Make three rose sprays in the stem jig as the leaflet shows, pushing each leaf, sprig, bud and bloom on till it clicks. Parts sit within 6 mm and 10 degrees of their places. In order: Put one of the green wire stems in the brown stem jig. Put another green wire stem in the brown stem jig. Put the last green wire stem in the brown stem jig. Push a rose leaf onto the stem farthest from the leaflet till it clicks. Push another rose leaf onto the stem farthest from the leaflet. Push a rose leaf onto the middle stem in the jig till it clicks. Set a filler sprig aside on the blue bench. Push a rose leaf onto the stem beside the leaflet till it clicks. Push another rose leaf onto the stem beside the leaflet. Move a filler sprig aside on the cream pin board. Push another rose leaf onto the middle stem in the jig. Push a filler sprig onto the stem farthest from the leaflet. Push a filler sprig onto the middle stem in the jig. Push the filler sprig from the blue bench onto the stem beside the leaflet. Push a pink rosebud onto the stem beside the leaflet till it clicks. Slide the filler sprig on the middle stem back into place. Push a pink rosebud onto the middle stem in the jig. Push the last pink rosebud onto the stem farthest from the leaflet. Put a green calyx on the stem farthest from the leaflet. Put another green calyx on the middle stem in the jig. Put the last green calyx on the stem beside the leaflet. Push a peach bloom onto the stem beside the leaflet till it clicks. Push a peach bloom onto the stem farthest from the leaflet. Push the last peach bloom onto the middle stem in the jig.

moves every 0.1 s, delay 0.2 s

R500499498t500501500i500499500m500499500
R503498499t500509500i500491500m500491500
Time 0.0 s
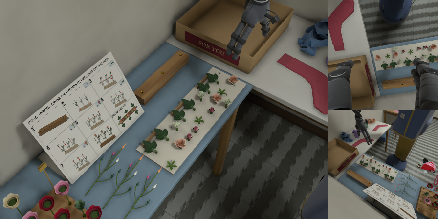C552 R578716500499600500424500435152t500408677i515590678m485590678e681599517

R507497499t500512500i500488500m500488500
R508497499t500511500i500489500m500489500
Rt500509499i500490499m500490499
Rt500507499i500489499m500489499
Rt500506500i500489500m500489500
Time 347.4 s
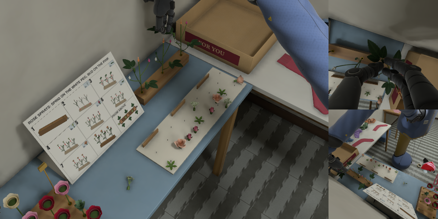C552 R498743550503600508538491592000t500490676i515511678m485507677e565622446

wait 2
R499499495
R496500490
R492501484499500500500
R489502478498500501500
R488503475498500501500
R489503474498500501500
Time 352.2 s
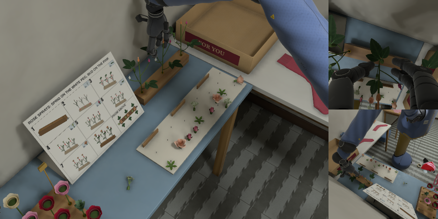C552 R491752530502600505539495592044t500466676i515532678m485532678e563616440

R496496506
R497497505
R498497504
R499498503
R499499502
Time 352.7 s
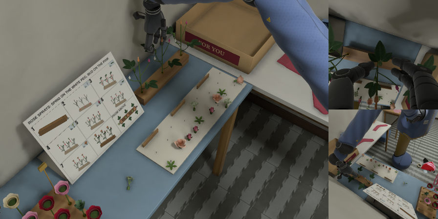C552 R488751533502600505539495592044t500466676i515532678m485532678e561619441

hold
hold
hold
hold
hold
hold
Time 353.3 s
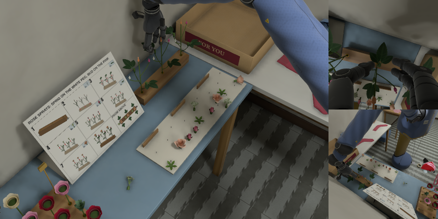C552 R488751533502600505539495592044t500466676i515532678m485532678e561620442

hold
R500497500
hold
R500498500
hold
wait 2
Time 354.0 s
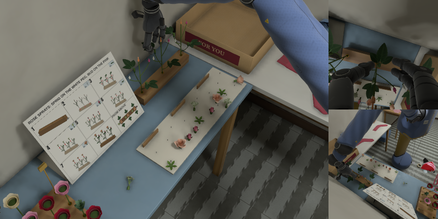C552 R487751534502600505539495592044t500466676i515532678m485532678e561621442

hold
hold
hold
R500498500
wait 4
Rt500501500
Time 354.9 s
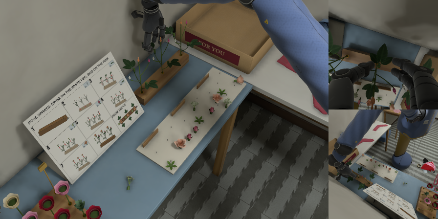C552 R487751534502600505539495592044t500466676i515532678m485532678e561621442

hold
hold
R502498499
R503496499i500500499
R505493500
R507491502
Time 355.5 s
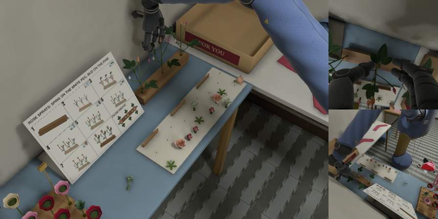C552 R487751534502600505539495592044t500466676i515533678m485532678e561621442

R508492506
R507494509
R505496509i500500501
R503497507
hold
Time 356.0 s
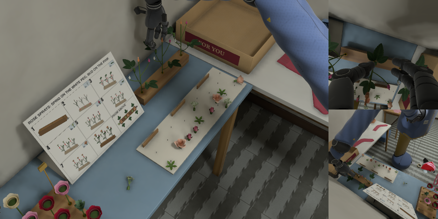C552 R490748538502600505539495592044t500466676i515533678m485532678e562621443

R502498500
hold
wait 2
R502499499
R503499499
R505500499
